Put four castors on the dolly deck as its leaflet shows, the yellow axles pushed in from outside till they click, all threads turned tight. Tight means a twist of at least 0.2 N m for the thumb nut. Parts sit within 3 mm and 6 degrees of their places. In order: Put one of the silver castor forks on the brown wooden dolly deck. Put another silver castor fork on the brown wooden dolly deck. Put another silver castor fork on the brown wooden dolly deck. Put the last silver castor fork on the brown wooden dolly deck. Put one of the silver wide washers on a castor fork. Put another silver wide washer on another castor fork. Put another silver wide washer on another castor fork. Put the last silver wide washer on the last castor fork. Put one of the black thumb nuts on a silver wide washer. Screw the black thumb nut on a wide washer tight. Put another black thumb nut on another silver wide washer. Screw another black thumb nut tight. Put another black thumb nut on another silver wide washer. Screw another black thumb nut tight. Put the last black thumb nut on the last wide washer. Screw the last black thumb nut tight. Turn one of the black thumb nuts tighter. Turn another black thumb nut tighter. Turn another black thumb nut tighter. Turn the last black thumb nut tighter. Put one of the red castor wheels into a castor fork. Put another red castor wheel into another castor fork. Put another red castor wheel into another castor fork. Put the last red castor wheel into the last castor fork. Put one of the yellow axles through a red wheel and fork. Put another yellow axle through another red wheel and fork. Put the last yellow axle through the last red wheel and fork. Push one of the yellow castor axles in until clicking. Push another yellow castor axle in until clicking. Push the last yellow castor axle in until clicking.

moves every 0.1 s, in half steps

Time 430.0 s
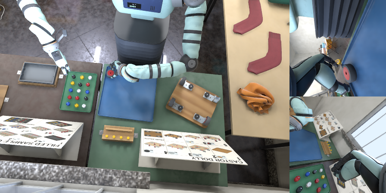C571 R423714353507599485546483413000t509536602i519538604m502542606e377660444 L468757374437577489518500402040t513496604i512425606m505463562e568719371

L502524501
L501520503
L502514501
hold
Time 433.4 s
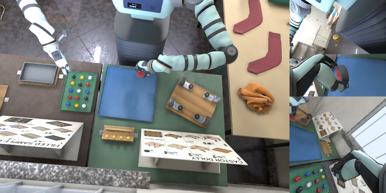C571 R423714353507599485546483413000t509536602i519538604m502542606e377660444 L512737362489598484584500445030t513489604i513432605m505462552e606690369

L603498472529452486500
L605498473529452488500e564460545
L606498471530452490500t501488499i501511499
L606498471531452493500
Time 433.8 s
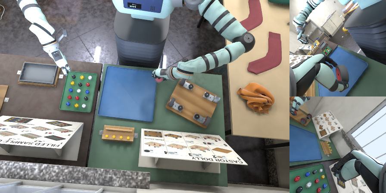C571 R423714353507599485546483413000t509536602i519538604m502542606e377660444 L535737356500600505598501480030t513489604i513432605m505462552e621681380

L606498471532452495500
L606500471530452499500
L606500471529454503500
L608498471530454505500
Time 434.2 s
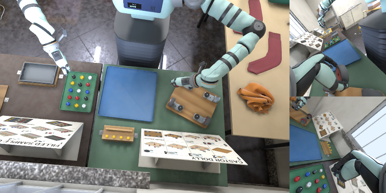C571 R424714353507599485546483413000t509536602i519538604m502542606e377660444 L559737350495596528599501517029t513489604i513432605m505462552e631676391

L607500473529452507500
L607500473528452511500
L605500473527454513500e515510532
L602500476525456514500e516554536
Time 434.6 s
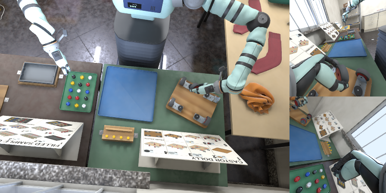C571 R424714353507599485546483413000t509536602i519538604m502542606e377660444 L582737344473586543586501552029t513489604i513432605m505462552e636675400

L599500479522456515500e513582537
L602504480521454519500e505590536
L605508479520454521500e493586523
L592520485518458520500e486574509
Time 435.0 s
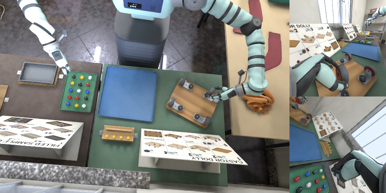C571 R424714353507599485546483413000t509536602i519538604m502542606e377660444 L604737338446573542563501578029t513489604i513432605m505462552e638693407

L569530488514466518500e482560497
L546532492508478512500e481548488
L528530494503490503500e479536483
L512518498e484522485
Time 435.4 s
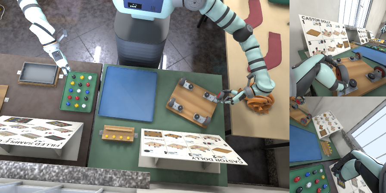C571 R424714353507599485546484413000t509536602i519538604m502542606e377660444 L616744335432564536547501588029t513489604i513432605m505462552e634704406

hold
L497498501
Lt502489499i500511499
hold
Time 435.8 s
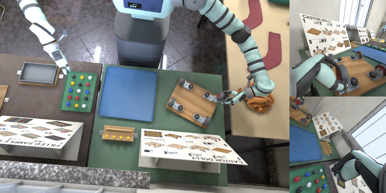C571 R424714353507599485546483413000t509536602i519538604m502542606e377660444 L617745335432564536547500588029t513489604i513432605m505462552e633704406

L498498506500500500500
L497498507502498501500
L498500506e497512503
L499504504
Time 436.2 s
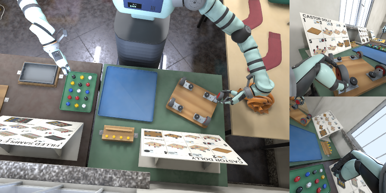C571 R424714353507599485546484413000t509536602i519538604m502542606e377660444 L616746336432564536547500588029t514489604i512432605m505462552e633706407

L497508503
L499508502
L499508502
L499508502e490514494
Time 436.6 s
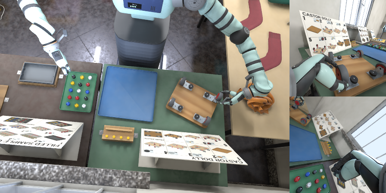C571 R424714353507599485546484413000t509536602i519538604m502542606e377661444 L616748336432564536546500589029t514489604i512432605m505462552e632707406

L499508502t500489499e490516494
L499508502e491512494
L499506502e491510494
L499506504
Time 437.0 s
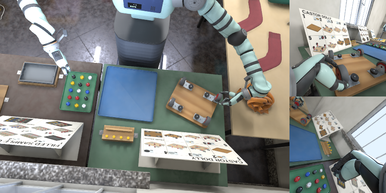C571 R424714353507599485546484413000t509536602i519538604m502542606e377661444 L616751336432564536547500589029t514489604i512432605m505462552e630710405

L499508502
L499508502t499489499i502511499
L499508502
L499508502e488512493
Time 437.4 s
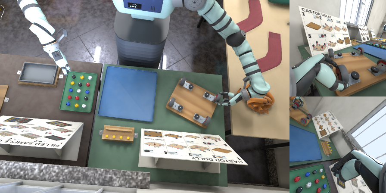C571 R424714353507599485546484413000t509536602i519538604m502542606e377661444 L616753336432564536547500589029t513489604i513432605m505462552e629711405

L499508502
L499508502t501488499i501513499
L499506502
Lt501488498
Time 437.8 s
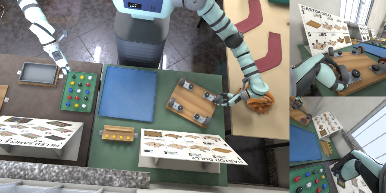C571 R424714353507599485546484413000t509536602i519538604m502542606e377660444 L616756336432564536547500589029t513489605i513433606m505462552e628713404

Li501511498
Lt500489499i500511499
Li500510499
Lt500493500i500506500
Lt500499500i500501500
Lt500501500i500499500e493510497
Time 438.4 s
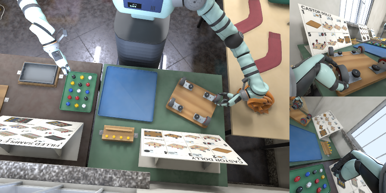C571 R424714353507599485546483413000t509536602i519538604m502542606e377661444 L616756336432564536547500588030t513490605i513432606m505462552e628713403

Lt500501500i500499500
Lt500502500i501498500
Lt500502500i501498500
Lt500506500i500495500m500501503
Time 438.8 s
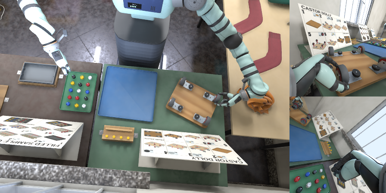C571 R424714353507599485546484413000t509536602i519538604m502542606e377661444 L616756336432564536547500588034t513492605i514429606m505462552e627714404

Lt500504500m500501506
Lm500501507
Lm500501506
Lm500500504
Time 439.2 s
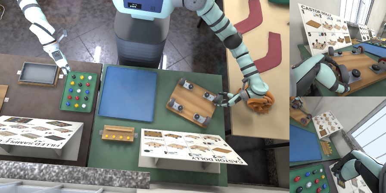C571 R424714353507599485546484413000t509536602i519538604m502542606e377660444 L616756336432564536547500589039t513496605i513426606m505464560e627714404

hold
L499488504
L499470504m500500501
L499452502
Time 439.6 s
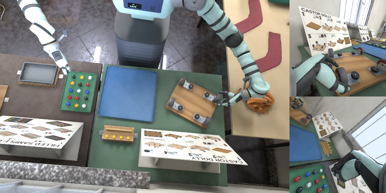C571 R424714353507599485546484413000t509536602i519538604m502542606e377661444 L616752336432564536547500589039t513496605i513426606m505464562e628714405

L499440502
L499438502499500502500
L499444502
L499456502
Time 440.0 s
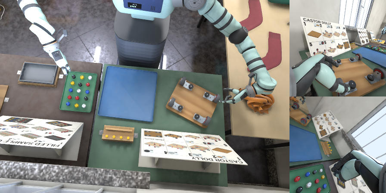C571 R424714353507599485546484413000t509536602i519538604m502542606e377661444 L616740336432564536546500589039t513496605i513426606m505464562e632709408

L499476504
hold
hold
hold
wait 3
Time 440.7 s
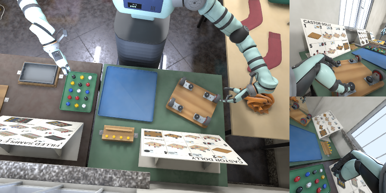C571 R424714353507599485546484413000t509536602i519538604m502542606e377661444 L616738336432564536546500589039t513496605i513426606m505464562e633708408

L497496503
hold
hold
hold
B500503494
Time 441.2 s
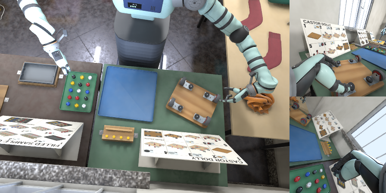C571 R424714353507599485546484413000t509536602i519538604m502542606e377661444 L616738336432564536546500589039t513496605i513426606m505464562e633708408

B499510480
B499518465
L506500502 B499524452
B499529441
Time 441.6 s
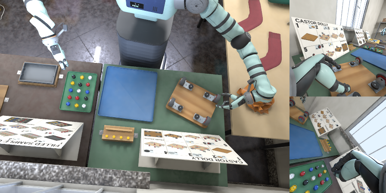C571 R420714362505599484537483409000t509536602i519538604m502542606e383660457 L609738326436564542555500583039t513496605i513426606m505464562e634708396

B499533434
B499534432
B499533434
B499530440
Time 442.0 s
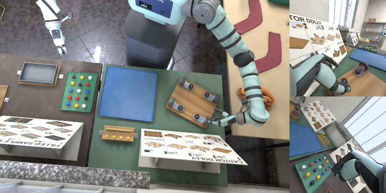C571 R417714380502599484518483403000t509536602i519538604m502542606e399661481 L595738306446563555571500570039t513496605i513426606m505464562e633708370

B499525450
B499518463
B499510478
hold
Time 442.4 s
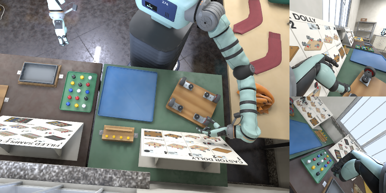C571 R417714391500599484506484402000t509536602i519538604m502542606e411661494 L585738297452563561579500561039t513496605i513426606m505464562e630708356

hold
hold
hold
hold
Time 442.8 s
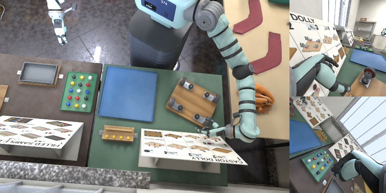C571 R416714392500599483506483402000t509536602i519538604m502542606e411661494 L584738297453564561579500561039t513496605i513426606m505464562e629708356

L477498498490498492500t500497500i500504500
L448496495479496483500t500491500i500509500
L428496493470492478500t500489500i500511500
L415496492466490472500t500490500i500511500
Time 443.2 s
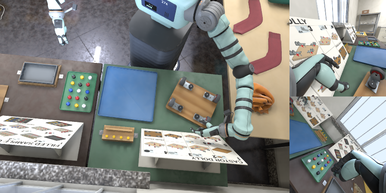C571 R416714392500599484506484402000t509536602i519538604m502542606e411661494 L575739295459576550577500564028t513489605i513433606m505464562e630709357

L405498491463490468500t500491500i500505500
L399500488462490466500t500493500i500506500
L397498488462490466500t500499499i500505499e463502468
L397498490460490465500t500500499i500503500e448506462
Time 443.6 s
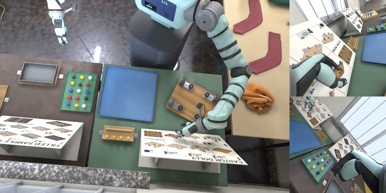C571 R416714392500599484506484402000t509536602i519538604m502542606e411661494 L554740292479595524572498569016t513481605i513441605m505464562e626709353

L395500489461490463500t500498499i500503499e431506456
L395500489461490463500t500492499i500507499m500500499e414508451
L395500489463490464500t500498501i499500500m500500501e398512453
L395500489463490462500t500498500i500503499m500500499e381514460
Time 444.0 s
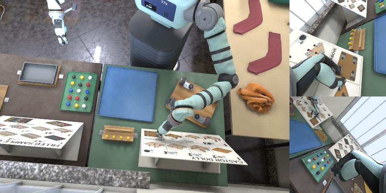C571 R416714392500599484506484402000t509536602i519538604m502542606e411661494 L532742288506600496567499575010t513477604i513446605m505464562e608711344

L394500486464490460500t500502501i500496501m500500501
L394502486465490458500
L397506490465492458500
L403508490468492462500
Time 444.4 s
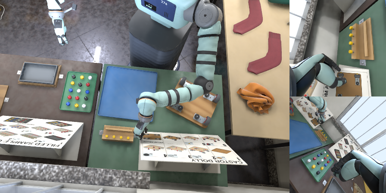C571 R416714392500599484506484402000t509536602i519538604m502542606e411660494 L510743284537589473561499579013t513479605i513444605m505464563e577712339

L417514491473492466500
L436522494477494472500
L458524497485498483500
L475520499
